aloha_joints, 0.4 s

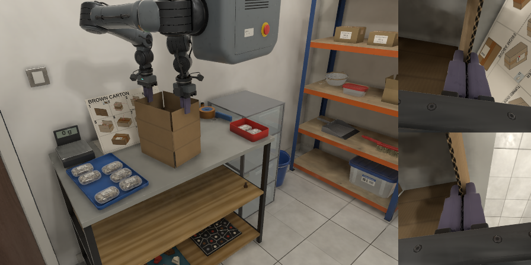R joints 89 -13 -111 115 -71 -10 123, 206 71 271, 0 0 -100, -100 -6 0, 7. L joints 91 20 -112 96 -69 -2 79, 459 87 272, 0 1 -100, 100 6 0, 7. Torso joints 668. Base. Camera -638 821 714, 64 -63 -44, -71 -70 -3
[1.588, 0.347, -1.958, 1.679, -1.196, -0.026, 1.385, 0.07, 1.547, -0.221, -1.945, 2.010, -1.247, -0.173, 2.147, 0.07, 0.668, 0.000, 0.000, 0.000]

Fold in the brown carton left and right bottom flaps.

[1.586, 0.360, -1.953, 1.682, -1.180, -0.024, 1.375, 0.01, 1.548, -0.206, -1.943, 2.024, -1.238, -0.185, 2.143, 0.00, 0.668, -0.014, 0.058, -0.177]
